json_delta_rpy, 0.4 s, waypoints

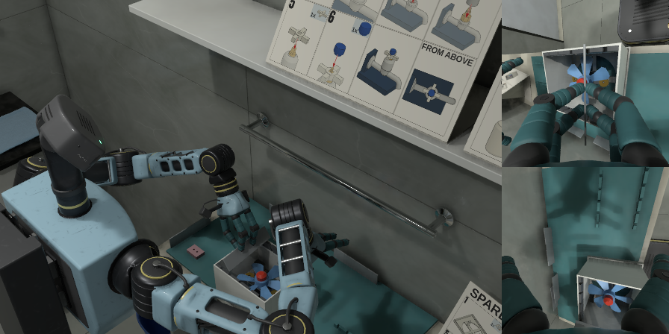R 448 -305 178, 33 -5 -94, -94 -3 -33, 112, tips 18 -95 113, 19 92 114, -19 95 112, -19 -94 113. L 408 -104 164, -11 -50 -86, 1 86 -50, 0, tips 19 6 131, 19 -7 130, -19 -7 130, -19 7 130. Camera -334 -983 1264, 53 60 -60, 72 -69 -5

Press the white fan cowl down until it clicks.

{"right": {"position": {"x": 0.0, "y": 0.0, "z": -0.1}, "thumb": {"thumb_x": -0.3, "thumb_y": 0.5, "thumb_z": 0.6}, "index": {"index_x": 0.0, "index_y": 1.3, "index_z": -1.1}, "middle": {"middle_x": 0.0, "middle_y": -0.1, "middle_z": -0.4}, "ring": {"ring_x": 0.0, "ring_y": -0.7, "ring_z": -1.3}}, "left": {"position": {"x": -0.7, "y": 0.7, "z": -10.1}, "rotation": {"roll": 0.1, "pitch": 0.1, "yaw": 0.5}, "thumb": {"thumb_x": 0.0, "thumb_y": -13.4, "thumb_z": -6.5}, "index": {"index_x": 0.0, "index_y": 22.4, "index_z": -13.4}, "middle": {"middle_x": 0.0, "middle_y": 20.1, "middle_z": -11.1}, "ring": {"ring_x": 0.0, "ring_y": -22.0, "ring_z": -13.0}}}
